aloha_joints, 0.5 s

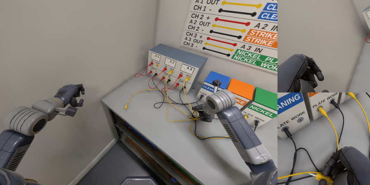R joints 70 48 -74 111 32 -102 129, 472 -319 62, 48 39 -79, -10 -86 -49, 0, tips 18 35 106, 19 57 108, 6 45 64, -10 42 57, -22 41 52. L joints 93 51 -82 129 41 -55 28, 470 269 180, 48 -14 -87, -88 0 -48, 10, tips 17 -29 106, 18 -65 108, 7 -44 74, -10 -40 66, -21 -39 60. Torso joints 500. Base. Head 0 46. Camera 113 0 583, 70 0 -72, 0 -100 0
[1.630, 0.899, -1.427, 2.256, 0.720, -0.967, 0.485, 0.11, 0.017, -0.029, 0.106, 0.018, -0.065, 0.108, 0.007, -0.044, 0.074, -0.010, -0.040, 0.066, -0.021, -0.039, 0.060, 1.229, 0.831, -1.284, 1.931, 0.562, -1.786, 2.260, 0.00, 0.018, 0.035, 0.106, 0.019, 0.057, 0.108, 0.006, 0.045, 0.064, -0.010, 0.042, 0.057, -0.022, 0.041, 0.052, 0.500, 0.000, 0.000, 0.000, -0.001, 0.799]

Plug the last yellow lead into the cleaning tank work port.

[1.627, 0.902, -1.421, 2.256, 0.724, -0.970, 0.487, 0.11, 0.017, -0.029, 0.106, 0.018, -0.065, 0.108, 0.007, -0.044, 0.074, -0.010, -0.040, 0.065, -0.022, -0.040, 0.059, 1.109, 0.848, -1.120, 1.643, 0.487, -1.777, 2.587, 0.00, 0.018, 0.038, 0.105, 0.019, 0.054, 0.107, 0.006, 0.045, 0.066, -0.010, 0.042, 0.059, -0.021, 0.041, 0.053, 0.498, 0.000, 0.000, 0.000, -0.001, 0.801]
